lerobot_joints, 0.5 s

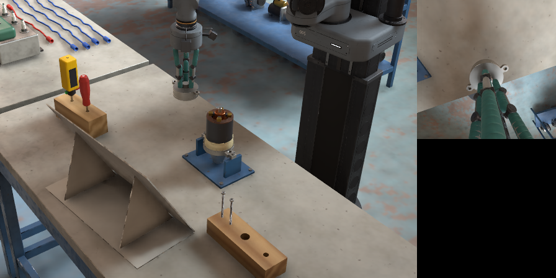R joints -3 47 42 110 -8 33 -67, 478 -240 920, 1 0 -100, 25 -97 0, 25. Torso joints 835. Base. Camera 1743 1045 1953, -60 -56 -57, -69 72 2
{"j1.pos": -3.1, "j2.pos": 46.8, "j3.pos": 41.7, "j4.pos": 109.7, "j5.pos": -8.0, "j6.pos": 32.7, "j7.pos": -67.1, "grip.pos": 19, "t1.pos": 834.8, "forward.pos": 0.0, "left.pos": 0.0, "turn_left.pos": 0.0}

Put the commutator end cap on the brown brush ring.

{"j1.pos": -11.4, "j2.pos": 40.9, "j3.pos": 31.6, "j4.pos": 108.7, "j5.pos": -11.9, "j6.pos": 46.1, "j7.pos": -52.7, "grip.pos": 12, "t1.pos": 834.8, "forward.pos": 0.0, "left.pos": 0.0, "turn_left.pos": 0.0}
